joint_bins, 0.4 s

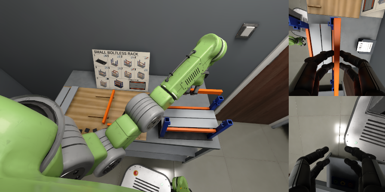R joints -20 -9 -11 52 150 44 95, 158 -221 516, -1 -21 -98, -31 93 -19, 40, tips 18 -28 147, 18 28 147, -18 28 147, -18 -28 147. L joints -30 20 76 20 114 149 -17, 543 -49 1126, 8 4 -100, 95 29 9, 9, tips 18 11 146, 18 -14 146, -18 -13 146, -18 12 146. Torso joints 790. Base. Head 20 55. Camera 100 23 1627, 54 20 -82, 34 -94 0

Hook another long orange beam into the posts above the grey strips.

128 129 128 126 128 127 129 80 128 128 128 128 128 128 128 128 128 128 128 128 124 122 121 139 132 123 138 0 128 128 128 128 128 128 128 128 128 128 128 128 129 128 128 128 128 128
